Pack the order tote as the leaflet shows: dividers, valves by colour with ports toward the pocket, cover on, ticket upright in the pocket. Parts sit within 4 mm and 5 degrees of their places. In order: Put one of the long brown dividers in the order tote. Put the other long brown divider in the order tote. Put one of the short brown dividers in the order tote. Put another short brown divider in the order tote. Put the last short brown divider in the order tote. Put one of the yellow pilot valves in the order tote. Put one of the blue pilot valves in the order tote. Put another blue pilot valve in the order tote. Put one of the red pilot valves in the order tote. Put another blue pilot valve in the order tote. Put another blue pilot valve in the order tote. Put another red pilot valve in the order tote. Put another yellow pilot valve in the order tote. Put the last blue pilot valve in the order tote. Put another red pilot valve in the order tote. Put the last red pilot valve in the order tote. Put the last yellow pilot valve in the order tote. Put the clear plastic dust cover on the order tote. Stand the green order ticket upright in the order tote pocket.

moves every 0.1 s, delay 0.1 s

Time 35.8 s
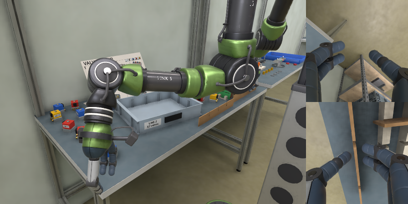C524 R660619570493599507432490572018t500482646i512517647m488517647e636531499 L469593342500600500489500401040t500529645i512472646m488472646e553540386

hold
hold
Rt500506500i500494500m500494500
hold
hold
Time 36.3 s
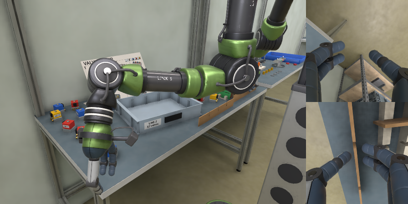C524 R660619570493599507432490572011t500486646i512513647m488513647e636531499 L469593342500600500489500401040t500529645i512472646m488472646e553540386

Rt500506500i500494500m500494500
Rt500506500i500494500m500494500
Rt500506500i500494500m500494500
R500492499t500505498i500496498m500496498
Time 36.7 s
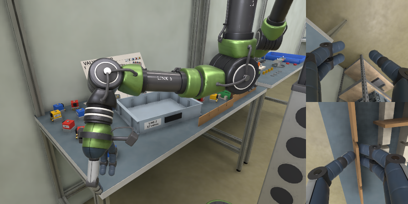C524 R660619570493599507432490572001t500490646i512509647m488509647e636531499 L469593342500600500489500401040t500529645i512472646m488472646e553540386

R500480499t500514492i500489494m500489494
R499463499500499500500t500523486i500482490m500482490
R497445498500497500500t500525484i500479489m500480489
R484442492500491499500m500480489
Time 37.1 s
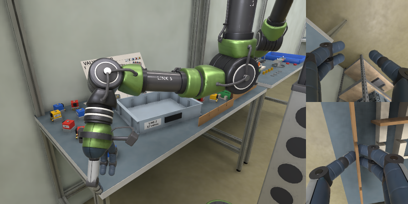C524 R660611570493599508431490572000t500492645i512507646m488507646e635533495 L469593342500600500489500401040t500529645i512472646m488472646e553540386

R464454484500484498500
R445473476500477498500i500479489
R434488473500472497500
R430496471500468497500
